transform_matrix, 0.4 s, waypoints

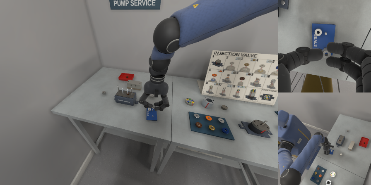R 504 -56 65, 0 0 -100, -3 -100 0, 5, tips 0 -14 158, 15 13 160, -15 14 160. Base. Head 3 40. Camera 140 0 479, 76 4 -65, 5 -100 0
matrix: 0.999 -0.032 0.004 0.504 -0.032 -0.999 0.000 -0.056 0.004 0.000 -1.000 0.065; gripper: 0.005; thumb: 0.000 -0.014 0.158; index: 0.015 0.013 0.160; middle: -0.015 0.014 0.160
base: 0.000 0.000 0.000
head: 0.053 0.701

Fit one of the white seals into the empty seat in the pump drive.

matrix: 0.824 -0.567 0.005 0.537 -0.567 -0.824 0.000 -0.005 0.004 -0.003 -1.000 0.124; gripper: 0.000; thumb: 0.000 -0.012 0.156; index: 0.015 0.011 0.159; middle: -0.015 0.011 0.159
head: 0.055 0.701
